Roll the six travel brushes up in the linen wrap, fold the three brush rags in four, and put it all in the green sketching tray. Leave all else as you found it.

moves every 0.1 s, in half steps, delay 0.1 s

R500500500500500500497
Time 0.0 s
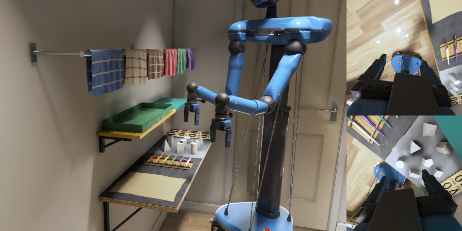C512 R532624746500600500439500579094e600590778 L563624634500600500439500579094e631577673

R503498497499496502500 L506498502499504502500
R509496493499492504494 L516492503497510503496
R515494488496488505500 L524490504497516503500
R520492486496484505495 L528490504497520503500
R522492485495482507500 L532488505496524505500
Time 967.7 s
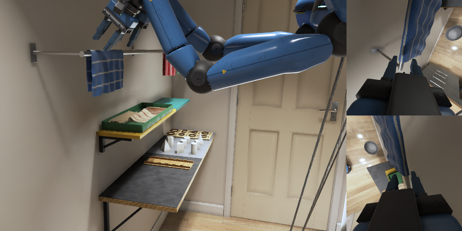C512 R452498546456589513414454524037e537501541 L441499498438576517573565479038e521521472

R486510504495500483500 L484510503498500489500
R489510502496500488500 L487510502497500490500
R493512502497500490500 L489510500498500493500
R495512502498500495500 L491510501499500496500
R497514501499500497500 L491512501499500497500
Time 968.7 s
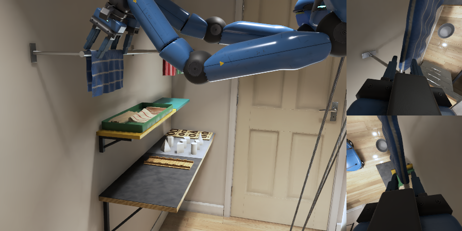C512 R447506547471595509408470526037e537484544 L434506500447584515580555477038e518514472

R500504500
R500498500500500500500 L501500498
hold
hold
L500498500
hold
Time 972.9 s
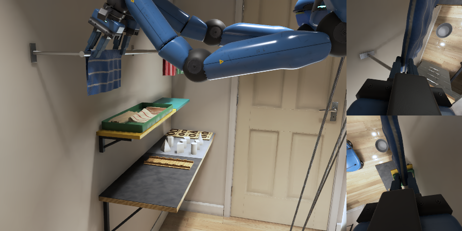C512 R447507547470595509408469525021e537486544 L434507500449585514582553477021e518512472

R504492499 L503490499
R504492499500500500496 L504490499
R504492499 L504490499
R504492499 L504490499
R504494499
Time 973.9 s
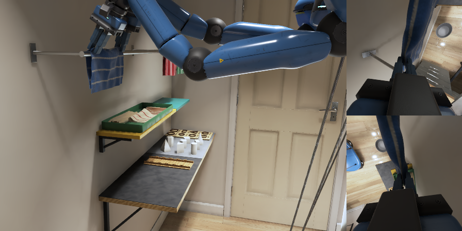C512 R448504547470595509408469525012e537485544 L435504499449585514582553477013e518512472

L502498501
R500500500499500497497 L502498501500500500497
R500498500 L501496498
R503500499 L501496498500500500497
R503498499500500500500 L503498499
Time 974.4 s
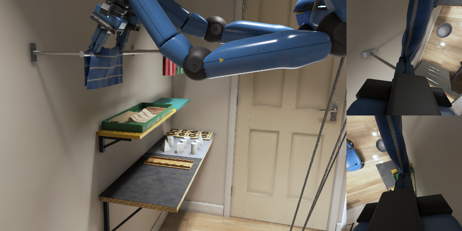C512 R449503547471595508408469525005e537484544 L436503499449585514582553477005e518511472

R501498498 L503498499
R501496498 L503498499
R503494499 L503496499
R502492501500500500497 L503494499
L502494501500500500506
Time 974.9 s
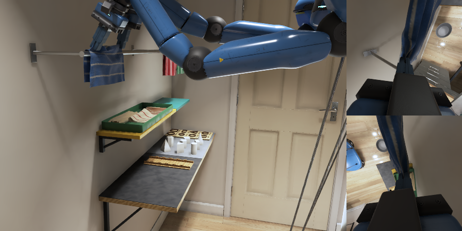C512 R449502546471595508408470525003e537484544 L437502499449585514582553477003e518511472

L502496501
R502498501500500500506
hold
hold
hold
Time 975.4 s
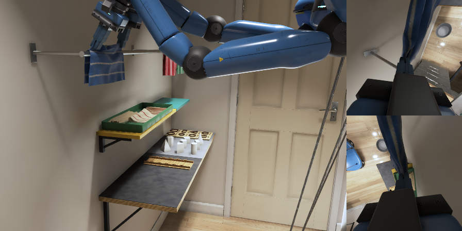C512 R449501547471595508408470525003e537483544 L437502499449585514582553477003e518511472

hold
R501500498
hold
hold
hold
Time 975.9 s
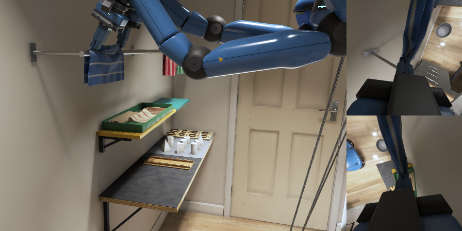C512 R449501547471595508408470525003e537483544 L437502499449585514582553477003e518511472

R500500500500500500490 L502500501500500500490
hold
hold
L501498498
hold
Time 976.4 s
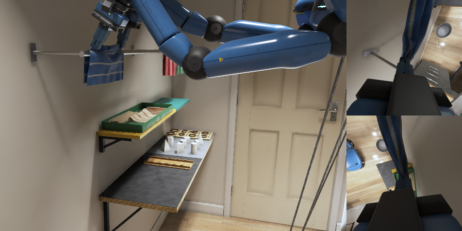C512 R449501547471595508408470525003e537483544 L437502499449585514582553477003e518511472

hold
L500500500
hold
hold
hold
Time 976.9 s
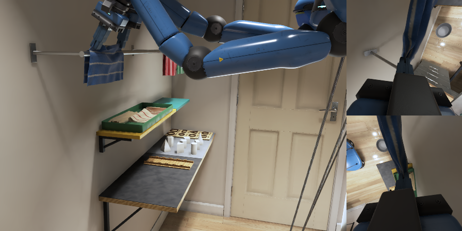C512 R449501547471595508408470525003e537483544 L437502499449585514582553477003e518511472

hold
hold
hold
hold
hold
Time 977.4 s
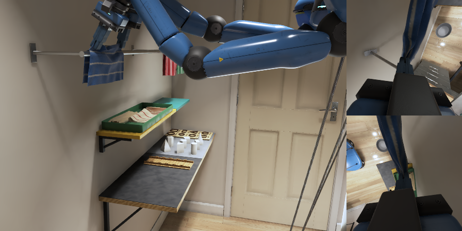C512 R449501546471595508408470525003e537483544 L437502499449585514582553477003e518511472

hold
hold
hold
R503500499503500510500 L503500499502500505500
R507500498504500518500 L506500500504500512500
R511500498506500524500 L509500499505500517500
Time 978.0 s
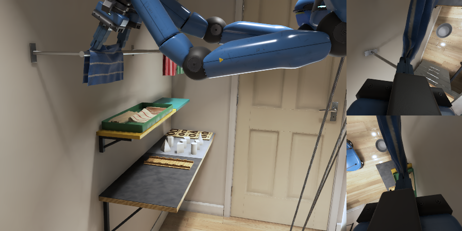C512 R449501546468594509409467525003e537487543 L437502499448584515581554478003e518512472

R513498498508500526500 L510500497504500518500
R516500497508502526500 L511500498506502519500
R517500495507502528500 L513500498506502519500
R519500494507500528500 L518500496506500519500
R521502495508500526500 L521502495506500519500
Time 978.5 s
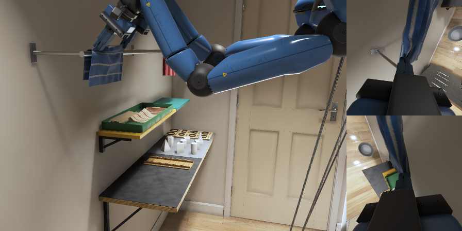C512 R453501546446583515421444523003e539511541 L440502498434573519570569480003e522524471

R523502495508500526500 L523502495504500518500
R527504495508500526500 L525502496504500518500
R527504495506500524500 L529502496505500517500
R527506495507500522500 L530504494505500515500
R527508495506500519500 L528506493504500512500
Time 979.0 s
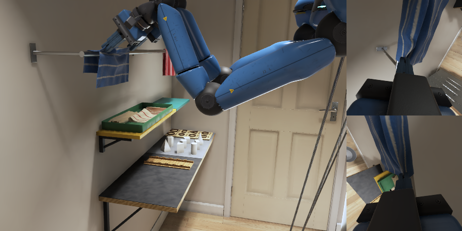C512 R459502544427565520437424518003e546530537 L446503497422559522557581484003e529538470

R528508493505500517500 L525506494502500511500
R526510492505502515500 L525508494502500511500
R525512494505502515500 L525512494504500512500
R525512494504500514500 L525514494503500510500
R526514492502500511500 L527516495501500509500
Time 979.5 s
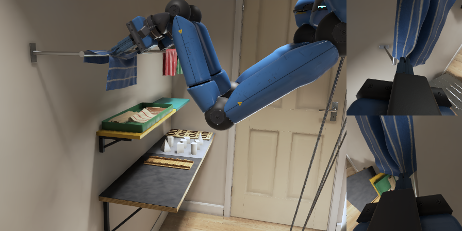C512 R467505543418552524450414514003e555544535 L454505495416549524547587487003e536548468

R525518494502500507500 L525516494502500507500
R525520496502500505500 L524518494
R524522494 L522522493
R524524492 L521524495
R524526492 L521526495
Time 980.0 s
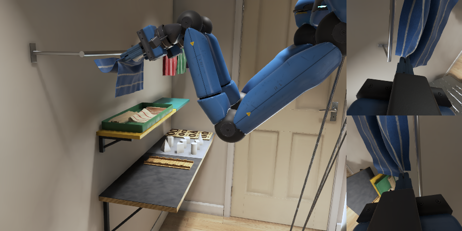C512 R474510541414545524456411512003e563553534 L461510494414544525543590488003e543556466

R524530494 L519530494
R523532495 L519532494
R521534495 L518534496
R515534495 L518536496499500497500
R508538496 L519536494
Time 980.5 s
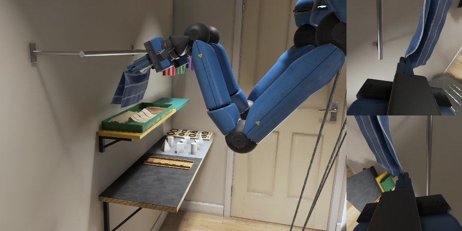C512 R480519539414545524456411512003e571560534 L466519492414545525543590488003e551563463

R503540499500498500500 L519538494501498498500
R501540498500496500500 L519542494499496496500
R501542498499494497500 L520544492499494496500
R501548496500492494500 L520546490500492494500
R500550494500490494500 L520550490499488491500
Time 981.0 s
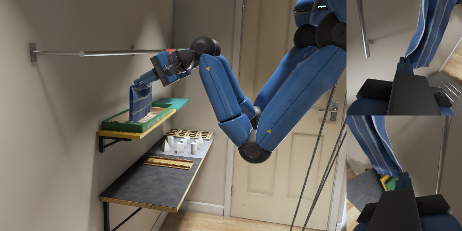C512 R481530538414546522455411511003e579566536 L471530490415547522546588489003e561570460

R498550493500490494500 L520552490499488491500
R498552493501488492500 L520552490499486491500
R499552491501486492500 L521552488500486489500
R499550491501486492500 L520550490500486489500
R499548491501486492500 L520550490500484489500
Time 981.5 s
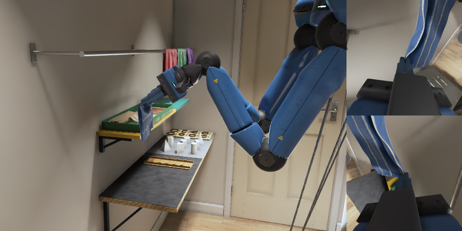C512 R481545536416553513448415506003e586571539 L477545488417555512555584494003e570574458

R497548490501484492500 L520548490502484488500
R493548489503484492500 L522548491502484488500
R488548487505482493500 L522548491503482486500
R484550486505480491500 L524550494506480483500
R481550483505478491500 L524550494508478484500
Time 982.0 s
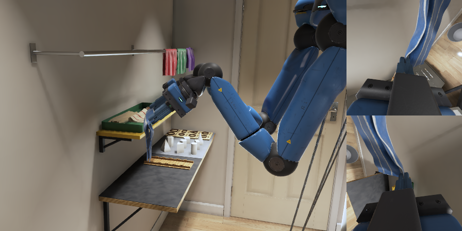C512 R479559533419559501441419495003e589573541 L483559485423564500564577505003e577577456

R479548482505476491500 L524550494508476484500
R477546481505476491500 L524548494509476482500
R477546481505476491500 L524546494509476480500
R478544479505474491500 L524546494510476483500
R478542479506476494500 L523544495510476483500
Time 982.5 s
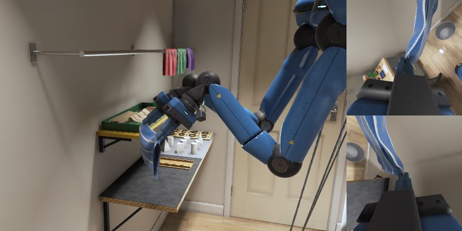C512 R473573528426566487437425477003e587571543 L489572483436576489572564527003e579577456

R480540478506478494500 L520540497512478485500
R482536479506478494500 L518536496511478487500
R487534478506478496500 L518534498511480487500
R487532478506478496500 L517532500513480488500
R487530478506480496500 L517532500512480490500
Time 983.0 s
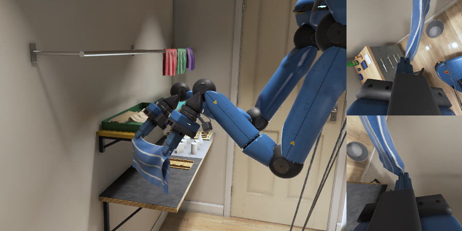C512 R467584522434571475440431459003e581568543 L495584482450586486572550548003e580578455

R487530476505480498500 L515530501512480490500
R487528476505480498500 L515528501514478490500
R489526477505480498500 L515528501514478490500
R490524475505480498500 L514528503514480490500
R490526475505480498500 L514524503514480490500
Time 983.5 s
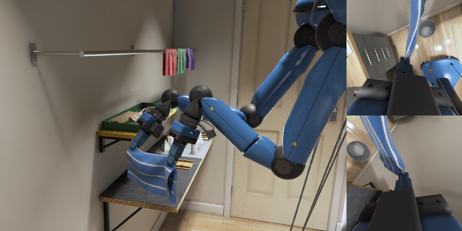C512 R463592516442575467448435445003e575564542 L499592482462592488564535568003e581578454

R488524474504480499500 L514522503514480490500
R490522475504480499500 L511524504516480491500
R492520476504480499500 L509522505516480491500
R492520476505480498500 L509520505513480492500
R492520474503478497500 L509518505514478490500
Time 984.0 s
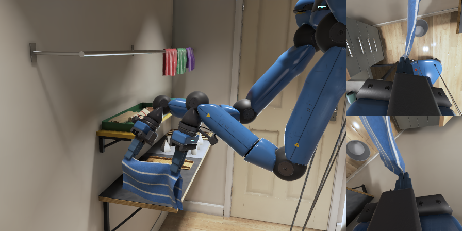C512 R460599509451577460459439433003e569559540 L502599483472596495552519583003e582578452

R493518472503478499500 L509518505517478489500
R493518472503478499500 L506518506517478489500
R492516474503478497500 L506518506516478491500
R494514476503480497500 L506514506513482492500
R496510482503484499500 L505510504511486493500
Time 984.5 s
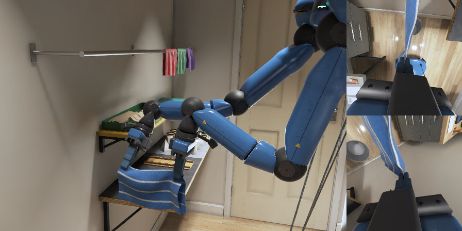C512 R458605501462580453473442423003e559550538 L504605485482598505534502594003e581578451

R499504491 L504504501506492496500
R501498498500498500500
hold
hold
L500500500
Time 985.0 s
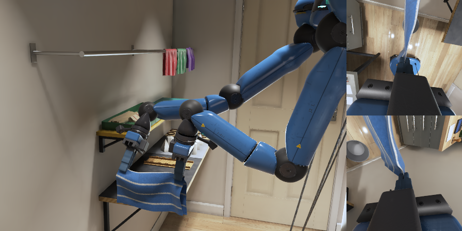C512 R457606499466580451478443421003e556545537 L505606486485598509527496596003e581578451

hold
hold
L500500500
L500500500
hold
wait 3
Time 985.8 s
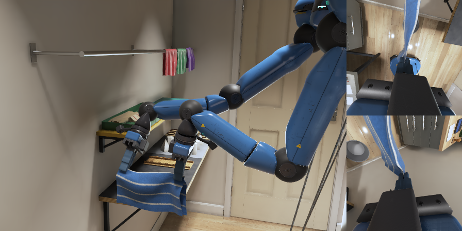C512 R457606499466580451478443421003e556545537 L505606486485598508527496596003e581578451

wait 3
R500500500
R500504500 L500504500
R500512500e500512500 L500512500e502512501
R500522500e502526501 L500522500e500526500
R500530500e502536501 L500530500e500534500
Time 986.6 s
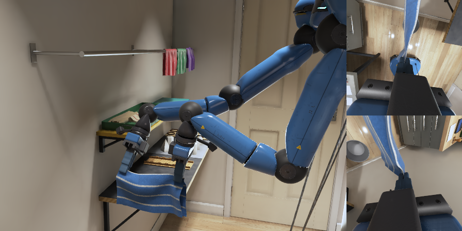C512 R457608499466580451478443421003e555546537 L505608486485598508527496596003e581579451

R500538500e500538500 L500538500e502538501
R500546500e498538499 L500546500e503540499
R500550500e498538499 L500550500e505542498
R500544500e500540500 L500544500e503542499
R500540500e500540500 L503542499e503542499
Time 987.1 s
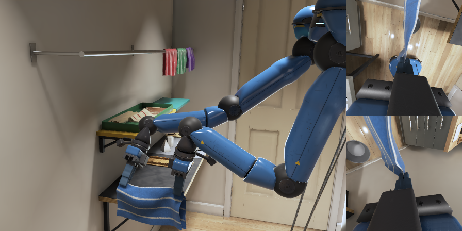C512 R457621499466580451478443421003e555556537 L504621486485598508527496596003e582590451

R502540501e500540500 L503540499e502540501
R500536500e500540500 L500536500e500538500
R500538500e500540500 L500538500e500540500
R500540500e500540500 L500540500e500540500
R501538498e500540500 L500538500e500540500
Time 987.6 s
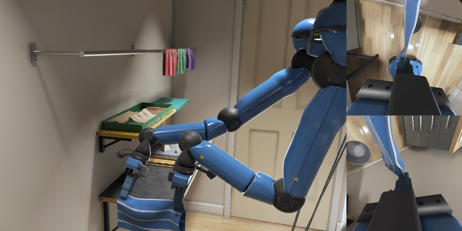C512 R457633499466580451478443421003e555569537 L505633486485598508527496596003e582604450

R501536498e500540500 L500536500e500540500
R502538501e500540500 L502538501e500540500
R502538501e500540500 L502538501e500540500
R500540500e500540500 L500540500e500540500
R500540500e500540500 L500540500e500540500
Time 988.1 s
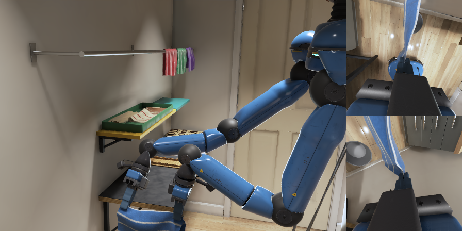C512 R458643499466580451478443421003e555578537 L505643486485598508527496596003e582613450

R500536500e500540500 L500536500e500540500
R500536500e500540500 L500536500e500540500
R500540500e500540500 L500540500e500540500
R500540500e500540500 L502540501e502540501
R500538500e500540500 L502538501e502540501
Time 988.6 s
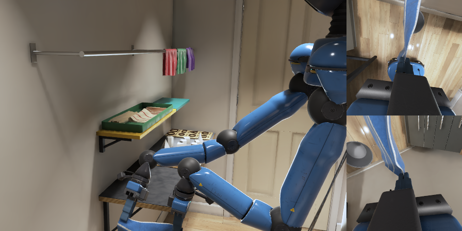C512 R457654499466580451478443421003e555590537 L505654486485598508527496596003e582624451

R500538500e500540500 L501538498e500540500
R502540501e500542500 L501540498e500540500
R502536501e502542501 L500536500e500540500
R500528500e502542501 L500528500e497538501
R500520500e502534501 L500520500e497532503
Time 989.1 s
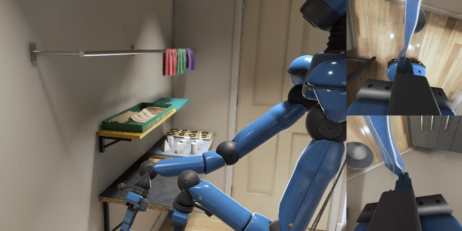C512 R457665499466580451478443421003e555601537 L505665486485598508527496596003e582635450

R500512500e502518501 L500510500e497516501
hold
hold
R503500499
hold
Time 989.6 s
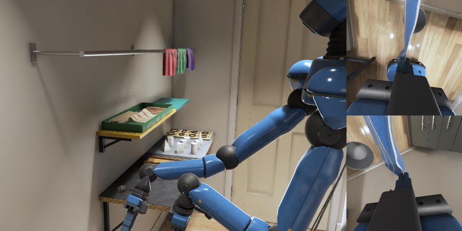C512 R457667499466580451478443421003e555606537 L505667486485598508527496596003e581639451

hold
hold
B502494500
B505484500
B508472500
B511461500
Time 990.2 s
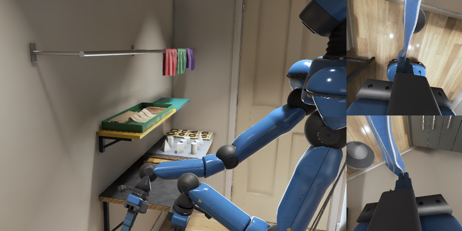C512 R457667501466581452478443421003e555606540 L504667488485598509527495596003e581639454

B514452500
B516446500
B518442500
B518440500
B518441500
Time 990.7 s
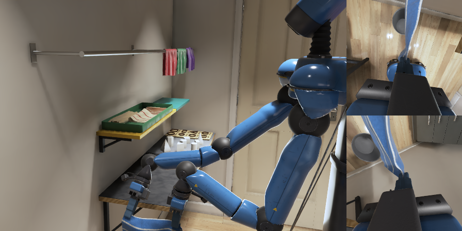C512 R456667530466580451478443421003e554606569 L503667517485598508527496596003e580639482

B517443500
B515447500
B513454500
B511462499
B508472499
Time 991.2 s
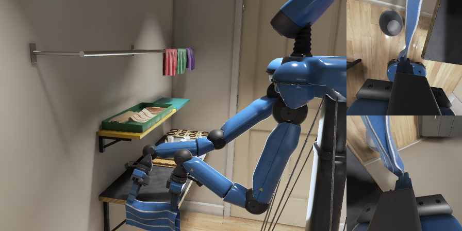C512 R455667563466580451478442421003e553606601 L502667550485598508527496596003e579639514

B505484500
hold
hold
hold
hold
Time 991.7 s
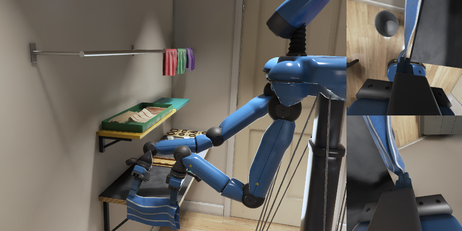C512 R455667571466580451478443421003e553606609 L502667558485598508528496596003e578639523

hold
B500500500
hold
hold
hold
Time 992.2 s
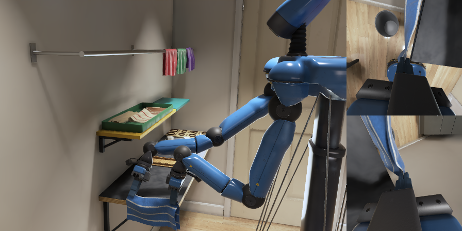C512 R455667570466580451478443421003e553606609 L502667557485598508528496596003e578639522

hold
hold
hold
hold
hold
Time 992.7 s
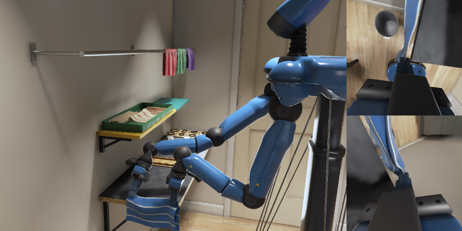C512 R455667570466580451478443421003e553606609 L502667557485598508528496596003e579639522

hold
hold
hold
hold
hold
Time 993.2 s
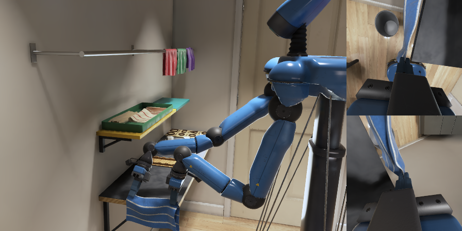C512 R455667570466580451478443421003e553606609 L502667557485598508528496596003e579639522

hold
hold
hold
hold
hold
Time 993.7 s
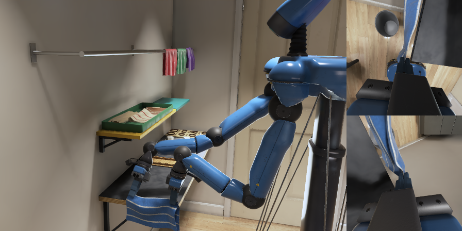C512 R455667570466580451478443421003e553606609 L502667557485598508528496596003e579639522

hold
hold
hold
hold
hold
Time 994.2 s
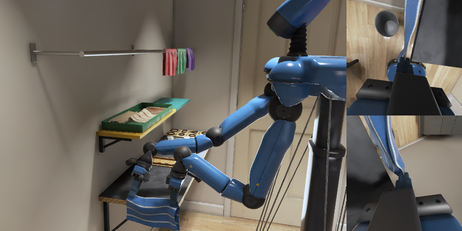C512 R455667570466580451478443421003e553606609 L502667557485598508528496596003e579639522

hold
hold
hold
hold
hold
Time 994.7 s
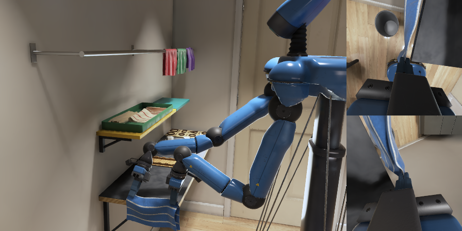C512 R455667570466580451478443421003e553606609 L502667557485598508528496596003e579639522

hold
R501504509502500501500 L501504509
R504508518503502503500 L501508520499500497500
R506510525 L504508525
R505510527502502501500 L505508527
